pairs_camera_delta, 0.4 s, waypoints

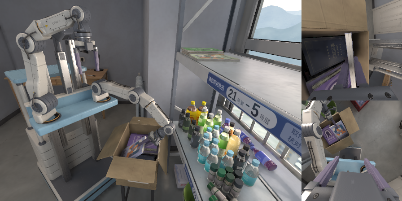R -309 -153 753, -2 90 43, -65 31 -70, 80. L -67 308 1017, -75 55 36, -65 -72 -25, 14. Camera 1458, 2 -90 -43

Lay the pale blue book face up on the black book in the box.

R: position x=+0 y=+0 z=+0 | L: position x=-2 y=+19 z=+10 rotation rx=+0.2 ry=-0.5 rz=+1.0 grip=-14
